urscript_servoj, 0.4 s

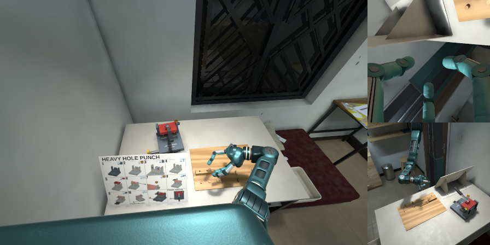R joints -47 39 49 75 -109 132, 210 378 217, -78 -19 -59, 45 -82 -34, 52, tips 0 -35 153, 30 17 152, -29 17 153. Torso joints 785. Base. Head 85 47. Camera 37 80 880, 6 68 -73, 100 -9 0
servoj([-0.8137, 0.6734, 0.8582, 1.3067, -1.9022, 2.2982])
rq_move(165)
set_thumb([0.000, -0.035, 0.153])
set_index([0.030, 0.017, 0.152])
set_middle([-0.029, 0.017, 0.153])
set_torso([0.785])
set_base([0.000, 0.000, 0.0000])
set_head([1.4827, 0.8205])

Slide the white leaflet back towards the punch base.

halt
